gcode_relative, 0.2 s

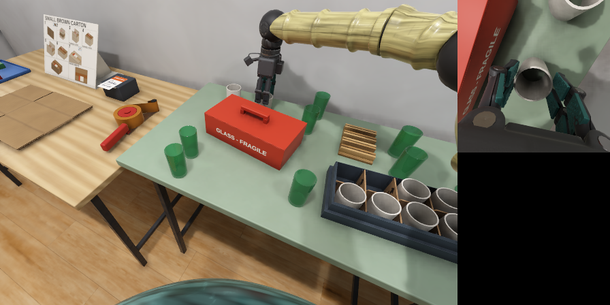R 876 85 75, 0 0 -100, 99 -14 0, 58. Base. Camera 129 21 497, 69 19 -70, 26 -96 0

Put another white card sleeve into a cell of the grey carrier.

G91 G1 X-5.1 Y-5.2 Z21.7 A0.0 B0.0 C0.0 S57.4
